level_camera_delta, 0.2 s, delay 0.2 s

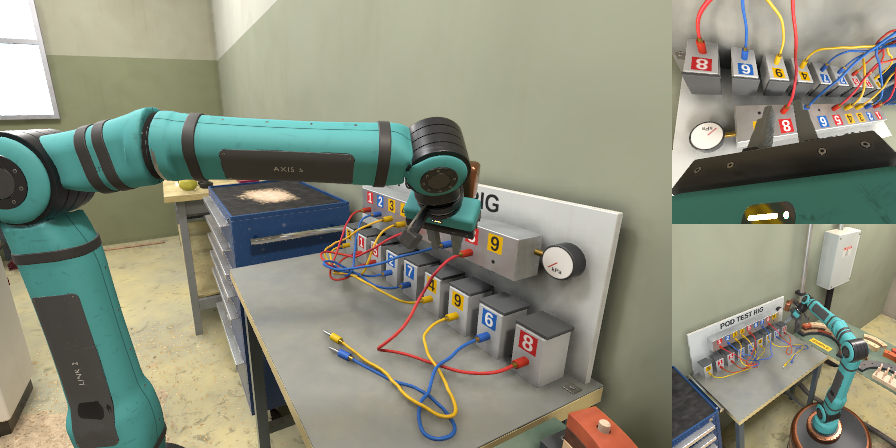R 195 231 640, 28 77 57, -85 -8 53, 27. Camera 479, -1 28 96, 100 2 0

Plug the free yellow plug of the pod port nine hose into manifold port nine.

R427478498496458498500
